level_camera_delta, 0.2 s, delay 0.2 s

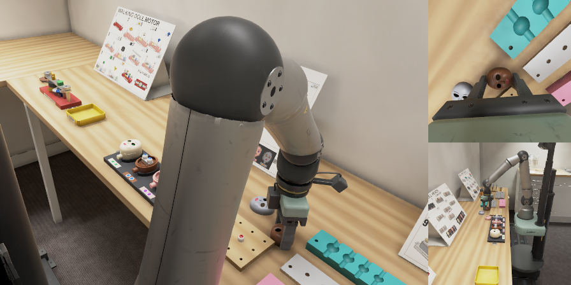R 177 543 539, 0 100 0, -1 0 -100, 59. Base. Camera 558, 3 52 86, 100 -5 0

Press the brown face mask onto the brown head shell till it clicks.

R494455504501503500490
